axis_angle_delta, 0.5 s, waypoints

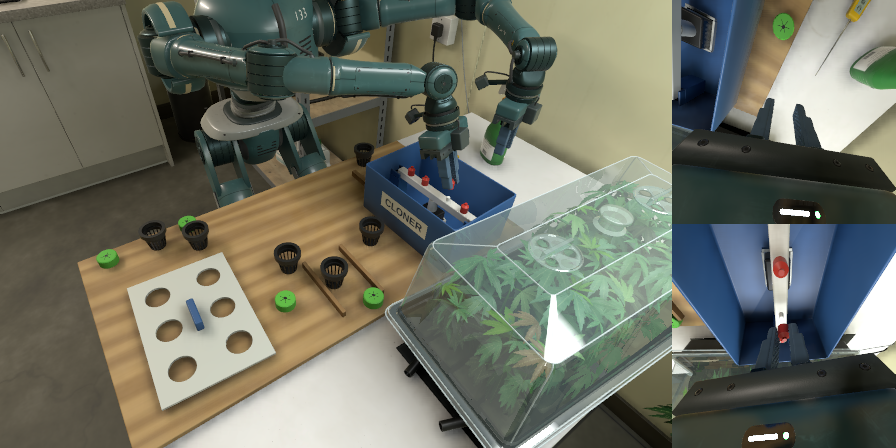R 539 178 151, 33 11 -94, -28 96 1, 15. L 517 359 164, -2 1 -100, -28 96 2, 28. Base. Camera 1003 -400 681, -61 39 -68, 53 85 1

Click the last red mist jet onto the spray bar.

right position: 0.3 0.0 -1.7; rotation: -0.62 -0.79 -0.02 0.7; gripper: 0.0
base: 0.0 0.0 0.0
